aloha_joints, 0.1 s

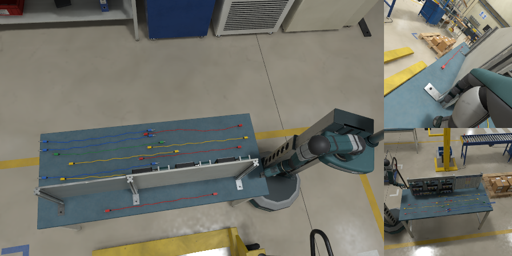R joints 63 57 136 -56 0, 253 -339 1022, 4 -8 -100, 46 -88 9, 18, tips 15 24 124, 15 70 125, 7 44 74. Torso joints 936. Base. Camera 815 -886 2802, -39 0 -92, -26 96 11
[1.094, 0.997, 2.382, -0.972, -0.007, 0.19, 0.015, 0.024, 0.124, 0.015, 0.070, 0.125, 0.007, 0.044, 0.074, 0.936, 0.000, 0.000, 0.000]

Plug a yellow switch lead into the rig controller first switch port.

[1.096, 0.997, 2.382, -0.974, -0.008, 0.18, 0.016, 0.025, 0.124, 0.015, 0.069, 0.125, 0.007, 0.043, 0.074, 0.936, 0.026, -0.001, -0.047]
